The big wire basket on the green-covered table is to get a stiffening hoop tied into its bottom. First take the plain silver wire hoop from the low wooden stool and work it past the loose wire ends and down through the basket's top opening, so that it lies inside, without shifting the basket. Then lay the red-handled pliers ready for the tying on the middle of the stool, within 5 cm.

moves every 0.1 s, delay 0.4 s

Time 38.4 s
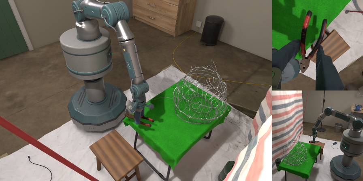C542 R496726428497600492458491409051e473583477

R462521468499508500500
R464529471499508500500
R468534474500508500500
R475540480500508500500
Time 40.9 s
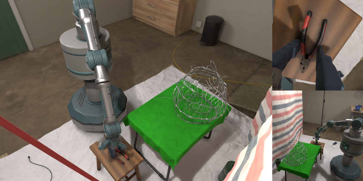C542 R460771400494600493434491426051e446639467

hold
R499497499
R498492498
R498482497
R498476500
R499466502501500500500
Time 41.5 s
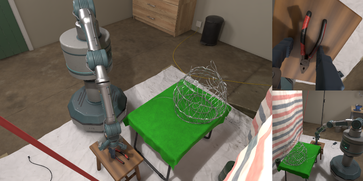C542 R460771400494600493434491426070e446639467

R499461506502500499500
R499454511503500499500
R497452517504500498500
R496454521504500498500
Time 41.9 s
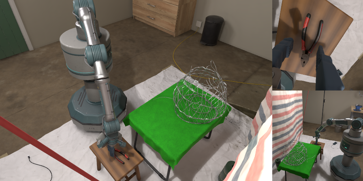C542 R459764399494600493434491426070e446630465

R494460523504500498500
R494468524504500498500
R494475522
R495483518503500499500
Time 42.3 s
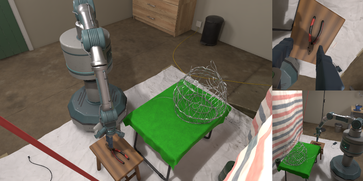C542 R459746404496600495434494425070e447607461

R496489514
R497495508
hold
hold
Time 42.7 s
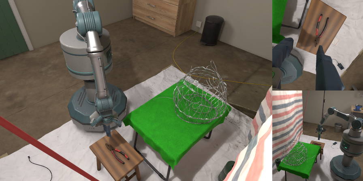C542 R456731414500600499434499425070e445588463

hold
hold
hold
hold
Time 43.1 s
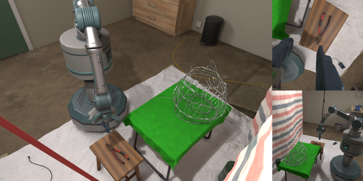C542 R455728417500600500434500425070e444583463

hold
hold
hold
hold
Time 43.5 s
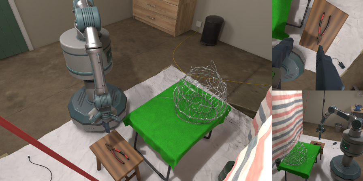C542 R455729417500600500434500425070e444583463

hold
hold
hold
